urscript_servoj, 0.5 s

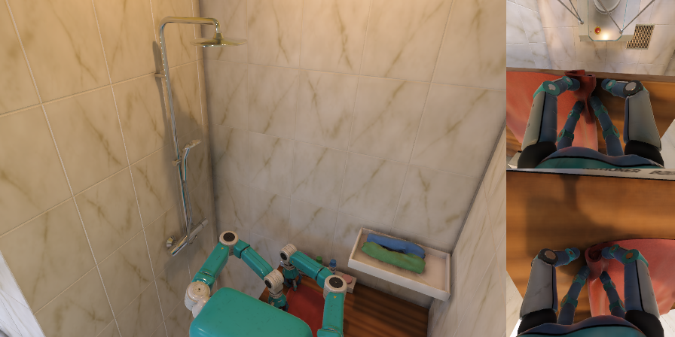R joints 95 14 -74 67 -94 97 26, 486 11 20, 0 -15 -99, -71 -70 10, 45, tips 0 -30 123, 30 0 123, 0 28 127, -10 0 124. L joints 96 32 -80 122 -93 73 -115, 301 0 20, 1 -17 -99, -70 70 -12, 41, tips 0 30 123, 30 0 123, 0 -24 127, -7 0 123. Torso joints 330. Base. Camera -615 -357 1357, 77 42 -49, 47 -88 0
servoj([1.6501, 0.2367, -1.2884, 1.1658, -1.6359, 1.6876, 0.4589]) # right
rq_move(164) # right
set_thumb([0.000, -0.030, 0.123]) # right
set_index([0.030, 0.000, 0.123]) # right
set_middle([0.000, 0.028, 0.127]) # right
set_ring([-0.010, 0.000, 0.124]) # right
servoj([1.6691, 0.5556, -1.3932, 2.1365, -1.6185, 1.2763, -2.0036]) # left
rq_move(173) # left
set_thumb([0.000, 0.030, 0.123]) # left
set_index([0.030, 0.000, 0.123]) # left
set_middle([0.000, -0.024, 0.127]) # left
set_ring([-0.007, 0.000, 0.123]) # left
set_torso([0.330])
set_base([0.000, 0.000, 0.0000])

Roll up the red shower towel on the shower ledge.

servoj([1.6592, 0.2273, -1.2830, 1.1534, -1.6334, 1.6866, 0.4575]) # right
rq_move(170) # right
set_middle([0.000, 0.026, 0.126]) # right
set_ring([-0.005, 0.000, 0.122]) # right
servoj([1.6706, 0.5747, -1.3870, 2.1459, -1.5980, 1.2843, -2.0158]) # left
rq_move(208) # left
set_middle([0.000, -0.016, 0.126]) # left
set_ring([-0.006, 0.000, 0.123]) # left
